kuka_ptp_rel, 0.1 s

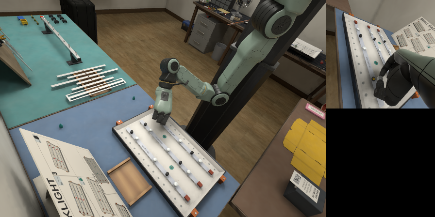R joints 43 -2 122 40 -108 -64, 421 -137 841, 2 1 -100, 79 62 3, 4, tips 22 39 129, 24 70 131, 8 53 85, -13 49 76. Torso joints 623. Base. Camera 917 105 1469, -63 -32 -70, -63 74 23

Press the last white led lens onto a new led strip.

PTP_REL {A1 -0.22, A2 -0.60, A3 -0.33, A4 -0.22, A5 0.83, A6 -0.45}
GRIP(0.3)
SET_index({index_x 0.1, index_y -1.1, index_z -1.0})
SET_ring({ring_x 0.0, ring_y 0.0, ring_z -1.1})
